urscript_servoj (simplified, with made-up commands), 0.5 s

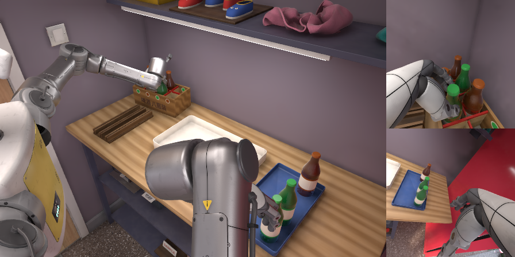R joints 55 77 -15 126 -102 100 -126, 482 -277 1215, 0 0 -100, 100 0 0, 104, tips 9 -10 133, 25 112 135, 7 113 135, -11 113 131. L joints 42 86 -63 93 41 -87 167, 585 748 1025, 47 36 -80, 58 -82 -3, 41, tips 14 -22 134, 25 -80 135, 7 -79 135, -11 -44 68. Torso joints 773. Base. Camera 302 -557 1694, 26 76 -60, 94 -34 -2
right: servoj([0.9528, 1.3517, -0.2647, 2.1962, -1.7723, 1.7384, -2.2074])
right: rq_move(0)
right: set_thumb([0.009, -0.010, 0.133])
right: set_index([0.025, 0.112, 0.135])
right: set_middle([0.007, 0.113, 0.135])
right: set_ring([-0.011, 0.113, 0.131])
left: servoj([0.7351, 1.4993, -1.0937, 1.6281, 0.7085, -1.5139, 2.9103])
left: rq_move(155)
left: set_thumb([0.014, -0.022, 0.134])
left: set_index([0.025, -0.080, 0.135])
left: set_middle([0.007, -0.079, 0.135])
left: set_ring([-0.011, -0.044, 0.068])
set_torso([0.773])
set_base([0.000, 0.000, 0.0000])

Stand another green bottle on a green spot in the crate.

left: servoj([0.7815, 1.5441, -1.0455, 1.7433, 0.7335, -1.5919, 2.8623])
left: rq_move(156)
left: set_index([0.026, -0.079, 0.135])
left: set_ring([-0.011, -0.044, 0.071])
set_base([0.000, 0.000, -0.0002])
